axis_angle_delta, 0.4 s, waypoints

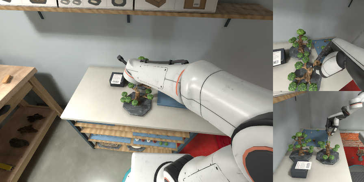R 548 148 250, 25 23 -94, 69 -72 0, 10, tips 22 44 177, 22 88 178, 10 64 89, -15 60 80, -31 59 72. Base. Camera 18 159 786, 65 2 -76, 3 -100 0

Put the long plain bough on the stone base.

position: 0.7 1.4 0.0; rotation: -0.23 -0.25 0.94 2.1; gripper: 0.0; thumb: 0.1 1.4 -0.4; index: 0.1 -1.2 -0.4; middle: 0.0 0.0 0.0; ring: 0.0 0.0 0.0; little: 0.1 0.0 0.0
base: 0.0 0.0 0.0
